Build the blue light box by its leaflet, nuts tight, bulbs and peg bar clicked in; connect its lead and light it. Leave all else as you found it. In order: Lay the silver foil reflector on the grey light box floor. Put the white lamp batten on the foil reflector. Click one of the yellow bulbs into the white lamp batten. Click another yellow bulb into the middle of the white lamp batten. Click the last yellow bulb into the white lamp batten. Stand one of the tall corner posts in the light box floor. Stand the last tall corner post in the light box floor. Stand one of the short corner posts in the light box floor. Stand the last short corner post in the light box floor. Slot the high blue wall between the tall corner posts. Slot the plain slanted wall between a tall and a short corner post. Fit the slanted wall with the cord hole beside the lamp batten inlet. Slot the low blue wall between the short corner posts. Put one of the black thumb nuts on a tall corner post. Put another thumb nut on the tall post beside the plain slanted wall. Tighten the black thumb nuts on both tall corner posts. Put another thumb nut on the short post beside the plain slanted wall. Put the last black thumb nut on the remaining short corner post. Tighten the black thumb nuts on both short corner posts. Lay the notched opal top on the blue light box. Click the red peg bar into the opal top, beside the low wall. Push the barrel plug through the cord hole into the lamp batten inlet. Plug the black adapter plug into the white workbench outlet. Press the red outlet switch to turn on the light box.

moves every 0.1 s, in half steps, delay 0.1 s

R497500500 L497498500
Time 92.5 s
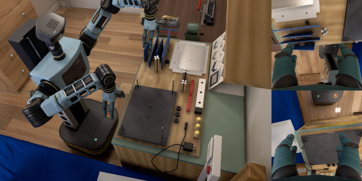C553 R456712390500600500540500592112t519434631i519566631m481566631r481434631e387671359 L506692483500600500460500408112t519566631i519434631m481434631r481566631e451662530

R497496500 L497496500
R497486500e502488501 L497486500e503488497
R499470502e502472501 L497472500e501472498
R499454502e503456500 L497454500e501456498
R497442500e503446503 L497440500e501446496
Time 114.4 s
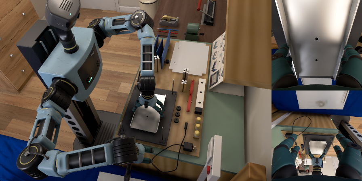C553 R482698322506595531402500520100t519442631i519558631m481558631r481442631e404664308 L497736395499600500596501472112t519575625i519424625m481424625r481575625e494652466

L499500502
L497504500
L497510500
L499512502
L499498502
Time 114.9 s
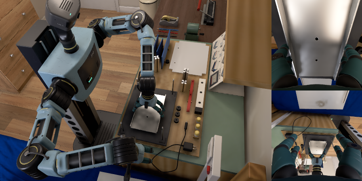C553 R482698322506595531402500520100t519442631i519558631m481558631r481442631e404664308 L497736394499600500596501472112t519575625i519424625m481424625r481576625e494652465

hold
hold
hold
hold
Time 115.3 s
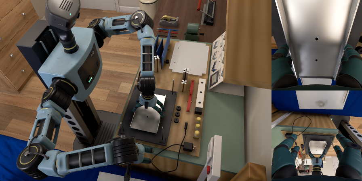C553 R482698322506595531402500520100t519442631i519558631m481558631r481442631e404664308 L497736394499600501596501472112t519575625i519424625m481424625r481576625e494652465

hold
L495498503498502499500
L493496505
L493496505
L496496505
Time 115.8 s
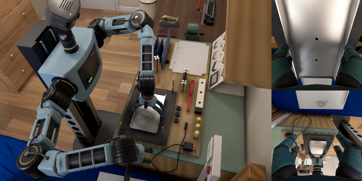C553 R482698322506595531402500520100t519442631i519558631m481558631r481442631e404664308 L496736394499600500596501472112t519575625i519424625m481424625r481575625e494652465

hold
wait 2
L499502502
L500506503
L500510503
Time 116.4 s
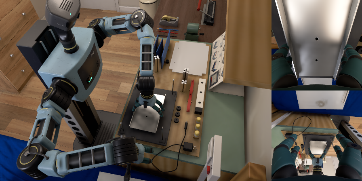C553 R482698322506595531402500520100t519442631i519558631m481558631r481442631e404664308 L496736395499600500596501471112t519575625i519424625m481424625r481575625e494651466

L500512503
L499498502
hold
hold
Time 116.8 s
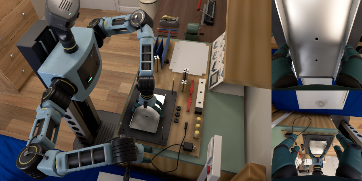C553 R482698323506595531402500520100t519442631i519558631m481558631r481442631e404664308 L496736395500600500596500471112t519575625i519424625m481424625r481576625e495652466

hold
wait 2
L499498502
L500496500501500498500
hold
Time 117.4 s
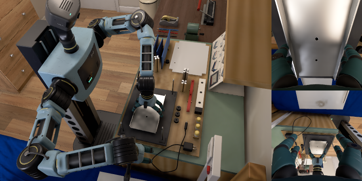C553 R482698322506595531402500520100t519442631i519558631m481558631r481442631e404664308 L496736394499600500596501471112t519575625i519424625m481424625r481575625e494652466

L500496500
hold
hold
hold
L497502500
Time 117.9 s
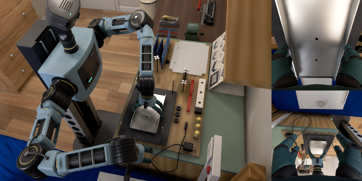C553 R482698322506595531402500520100t519442631i519558631m481558631r481442631e404664308 L496736394500600501596500471112t519575625i519424625m481424625r481575625e494651465

L497508500
L497512500
L499512502
L499498502
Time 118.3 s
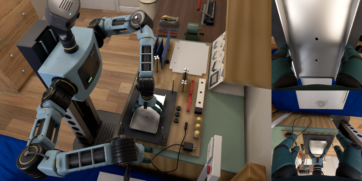C553 R482698323506595531402500520100t519442631i519558631m481558631r481442631e404664308 L496736394500600500596500472112t519575625i519424625m481424625r481576625e494652465

hold
hold
hold
hold
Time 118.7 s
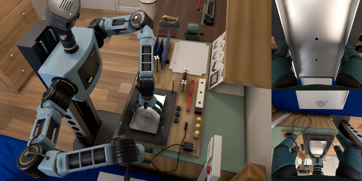C553 R482698322506595531402500520100t519442631i519558631m481558631r481442631e404664308 L496736394500600501596500471112t519575625i519424625m481424625r481576625e494652465

hold
L499498507498498499500
L500496513
hold
L501496508
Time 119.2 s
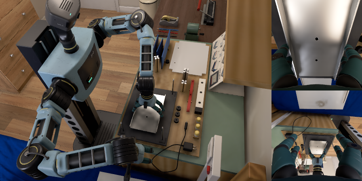C553 R482698322506595531402500520100t519442631i519558631m481558631r481442631e404664308 L496736395500600500596500472112t519575625i519424625m481424625r481576625e494651466

hold
hold
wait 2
L497502503
L500506503
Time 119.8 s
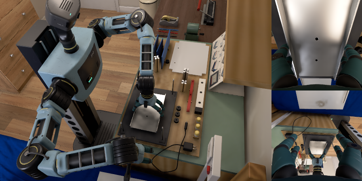C553 R482698322506595531402500520100t519442631i519558631m481558631r481442631e404664308 L496736395500600500596500472112t519575625i519424625m481424625r481576625e494651466

L500510503
L499498502
hold
hold
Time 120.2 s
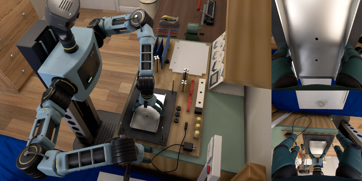C553 R482698323506595531402500520100t519442631i519558631m481558631r481442631e404664308 L496736395501600500596499472112t519575625i519424625m481424625r481576625e495651466

hold
hold
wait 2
L500498500500500503500
L501496496500502503500
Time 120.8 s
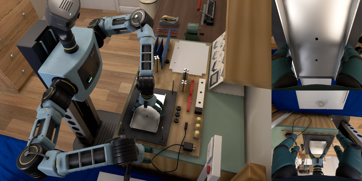C553 R482698322506595531402500520100t519442631i519558631m481558631r481442631e404664308 L496736395500600500596500472112t519575625i519424625m481424625r481576625e494651466

hold
hold
hold
hold
hold
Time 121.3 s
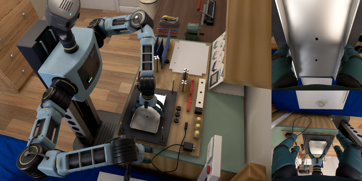C553 R482698322506595531402500520100t519442631i519558631m481558631r481442631e404664308 L497736394499600500596501471112t519575625i519424625m481424625r481576625e495652465

L499502502
L497506500
L497510500
L499498502t499484507r501485506
hold
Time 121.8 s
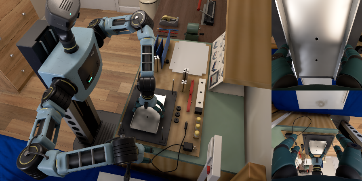C553 R482698323506595531402500520100t519442631i519558631m481558631r481442631e404664308 L497736394499600500596501472112t519575625i519424625m481424625r481576625e495652465

hold
hold
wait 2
L497498503
L495498506
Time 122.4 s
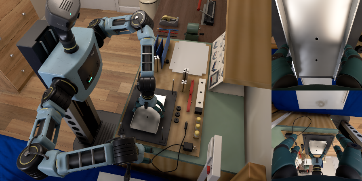C553 R482698322506595531402500520100t519442631i519558631m481558631r481442631e404664308 L497736394499600500596501471112t518575626i519424625m481424625r481575625e494652465

L494496511
L494496511498498499500
hold
hold
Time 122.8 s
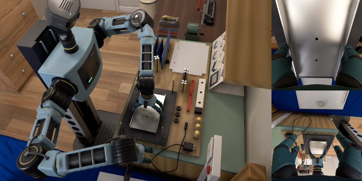C553 R482698322506595531402500520100t519442631i519558631m481558631r481442631e404664308 L496736395500600500596500472112t518575626i519424625m481424625r481575625e495651466

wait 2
L499502502
L499506502
L499510502
L500512503
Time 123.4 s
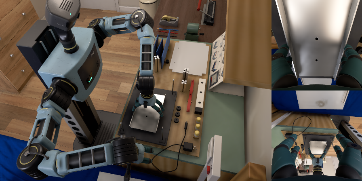C553 R482698322506595531402500520100t519442631i519558631m481558631r481442631e404664308 L496736395500600500596500472112t518575626i519424625m481424625r481575625e495651466

L500498503
hold
hold
hold
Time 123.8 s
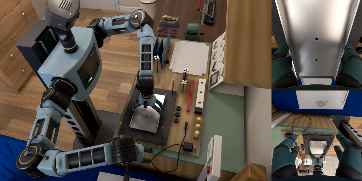C553 R482698322506595531402500520100t519442631i519558631m481558631r481442631e404664308 L496736395500600500596500472112t518575626i519424625m481424625r481575625e495652466

hold
hold
L498498499500502500500
L497496497
L495496496
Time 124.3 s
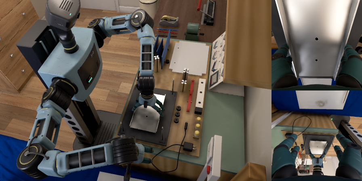C553 R482698322506595531402500520100t519442631i519558631m481558631r481442631e404664308 L496736395500600500596500472112t518575626i519424625m481424625r481575625e495652466

hold
hold
Lt500485506i500521508m500523508
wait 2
L500502503
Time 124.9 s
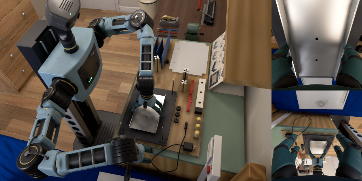C553 R482698322506595531402500520100t519442631i519558631m481558631r481442631e404664308 L496736394500600500596500471112t518575626i519424625m481424625r481575625e494652465

L500506503
L500510503
L500512503
L500498503
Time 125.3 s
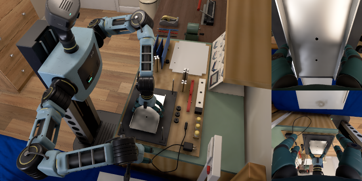C553 R482698323506595531402500520100t519442631i519558631m481558631r481442631e404664308 L496736394500600500596500471112t518576625i519424625m481424625r481576625e494652465

hold
hold
hold
hold
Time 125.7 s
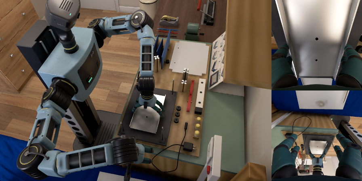C553 R482698322506595531402500520100t519442631i519558631m481558631r481442631e404664308 L496736394500600500596500471112t518576625i519424625m481424625r481576625e494652465

hold
L501498506500500500500
L502496507
hold
L502496504
L500498503
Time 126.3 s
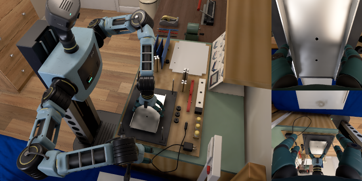C553 R482698322506595531402500520100t519442631i519558631m481558631r481442631e404664308 L496736395500600500596500471112t518576625i519425625m481424625r481576625e495652466

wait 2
L499502502
L499506502
L500508503
L499498502
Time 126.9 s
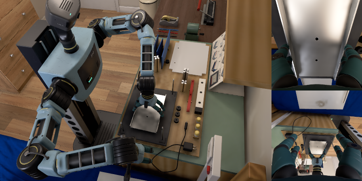C553 R482698322506595531402500520100t519442631i519558631m481558631r481442631e404664308 L497736395500600500596500471112t518576625i519424625m481424625r481576625e495652466

hold
hold
hold
hold
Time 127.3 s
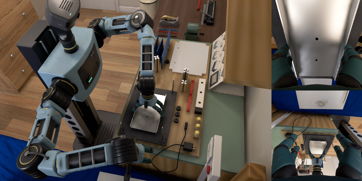C553 R482698322506595531402500520100t519442631i519558631m481558631r481442631e404664308 L497736395500600500596500471112t518576625i519425625m481424625r481576625e495652466

hold
L499498504
L500496510500498500500
L501494514
L500494513
hold
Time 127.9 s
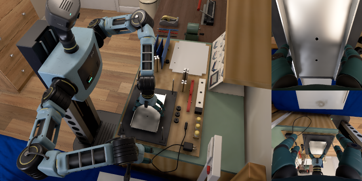C553 R482698322506595531402500520100t519442631i519558631m481558631r481442631e404664308 L497736395500600500596500472112t518576625i519425625m481424625r481576625e495652467

Lt501485506i500520507r500484506
hold
hold
L499502502
L499506502
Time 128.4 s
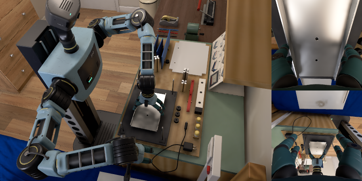C553 R482698322506595531402500520100t519442631i519558631m481558631r481442631e404664308 L497735396500600500596501472112t519576626i519425625m481424625r481576625e495651467

L499510502
L499512502
L497514503
L497514503
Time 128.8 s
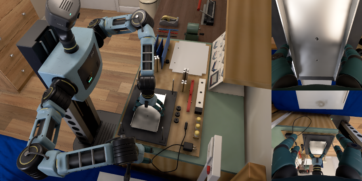C553 R482698322506595531402500520100t519442631i519558631m481558631r481442631e404664308 L497737396500600500596501472112t519575626i519425625m481424625r481576625e495652467

L497514503
L499512502
L499510502
hold
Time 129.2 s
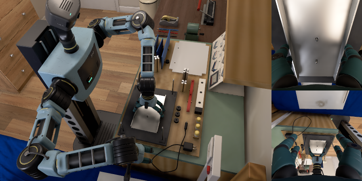C553 R482698323506595531402500520100t519442631i519558631m481558631r481442631e404664308 L497739396500600501596500472112t519576625i519424625m481424625r481576625e495653466

L499498502
hold
hold
hold
hold
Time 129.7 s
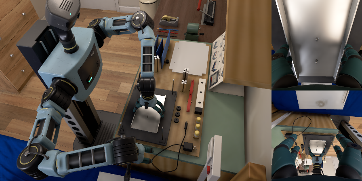C553 R482698322506595531402500520100t519442631i519558631m481558631r481442631e404664308 L497739396500600501596500472112t519576625i519424625m481424625r481576625e495653466

hold
Lt500489505i500513506m500516507r500489505
Lt500497502i500504502m500504502r500497502
Lt500501499i500499499m500499499r500501499
Lt500503498i500497498m500497498r500503498
Lt500506496i500495497m500495497r500505497
Lt500513491i500487492m500487492r500513491
Lt500510493i500490494m500490494r500510494
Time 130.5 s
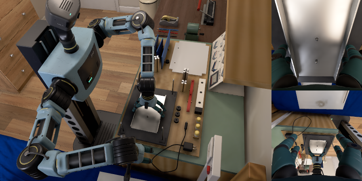C553 R482698322506595531402500520100t519442631i519558631m481558631r481442631e404664308 L497739396500600500596501472112t519581622i519419622m481419622r481580622e495653466

Lt500505497i500494496m500494496r500506496
hold
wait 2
L499494504
L499484504
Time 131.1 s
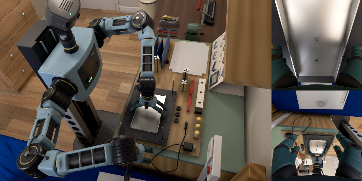C553 R482698322506595531402500520100t519442631i519558631m481558631r481442631e404664308 L497739396500600500596501472112t519589617i519411617m481411617r481588618e495653466

L499470502
L499460502
L499462502
L499472502
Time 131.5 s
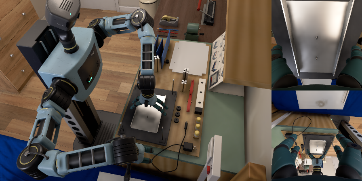C553 R482698322506595531402500520100t519442631i519558631m481558631r481442631e404664308 L497735396500600500596500472112t519589617i519411617m481411617r481588618e495651467

L499482502
hold
hold
hold
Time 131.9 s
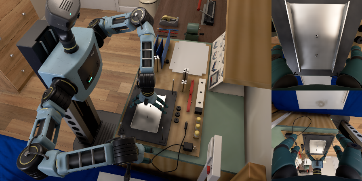C553 R482698322506595531402500520100t519442631i519558631m481558631r481442631e404664308 L497732396500600500596500472112t519589617i519411617m481411617r481588618e495650468

hold
Lt499498501i500501501m500502501r500500501
Lt499493505i500507505m500507505r500494504
Lt500485510i500515510m500515510r500485510
Lt500481512i500520512m500519512r500481512
Lt500484508i500517509m500517509r500484509
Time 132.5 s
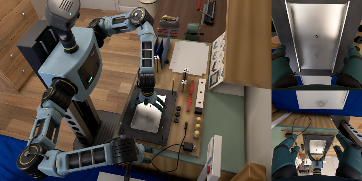C553 R482698322506595531402500520100t519442631i519558631m481558631r481442631e404664308 L497732396500600500596501472112t519575627i519424626m481424626r481576626e495650468

Lt500491504r500490505
hold
Li500502501m500502501
Lt500499501i500502501m500502501r500498501
L499480504t500487500i500513500m500514500r500487500
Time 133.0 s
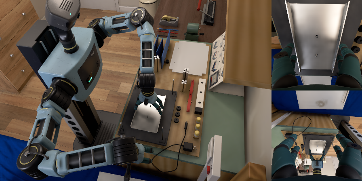C553 R482698322506595531402500520100t519442631i519558631m481558631r481442631e404664308 L497732396500600500596501472112t518566631i519434631m481434631r481567631e495650468

L497448503t500488500i500513500m500513500
L500412503t500490500i500511500m500511500r500489500
L500384503501500498500t500489500i500511500m500511500r500489500
L513372506500500497500t500489500i500512500m500512500r500489500
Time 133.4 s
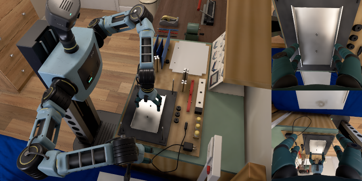C553 R482698322506595531402500520100t519442631i519558631m481558631r481442631e404664308 L497723396500600500596500472090t519553631i519447631m481447631r481554631e494647469

L533370514499500494500t500490500i500511500m500512500r500489500
L565392522498500493500t500489500i500511500m500511500r500489500
L594424533498500493500t500489500i500511500m500512500r500489500
L619456540499500492500t500490500i500511500m500510500r500489500
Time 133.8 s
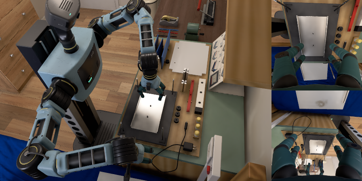C553 R482698322506595531402500520100t519442631i519558631m481558631r481442631e404664308 L506702398503600499596497472058t519536632i519462631m481463631r481539631e492640475

L631480545498500490500t500495500i500505500m500505500r500495500
L634492545499500489500t500497500i500505500m500504500r500495500
L635498546497502487500t500496499i500505499m500505499r500495499
L635498546497500487500t500492498i500512498m500512498r500489498
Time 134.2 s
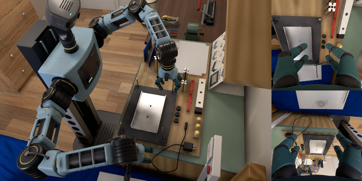C553 R482698323506595531402500520100t519442631i519558631m481558631r481442631e404664308 L525699404507600498596493472046t519531632i519468631m481469631r481532631e493642477

L634500547497500487500t500500499i500501500m500501500r500499500
L635502546497500487500t500503500m500497500
L635506546497500487500t500504501i500495501m500495501
L627526544497500487500
